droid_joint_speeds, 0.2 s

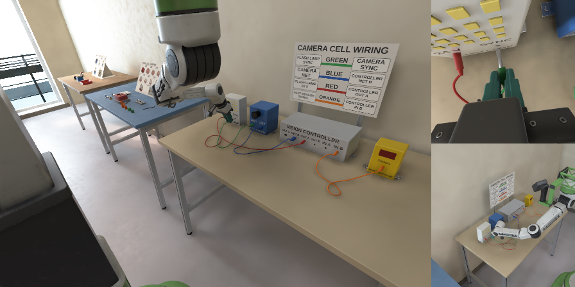R joints -83 64 93 63 -76 -51 19, 822 384 56, 44 0 -90, 1 -100 0, 11. Torso joints 556. Base. Camera -10 -462 595, 55 66 -51, 73 -68 -8

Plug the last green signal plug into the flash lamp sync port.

[0.07, 0.02, 0.00, -0.08, -0.07, 0.03, 0.02, 1.00, -0.003, 0.000, 0.000, 0.00]
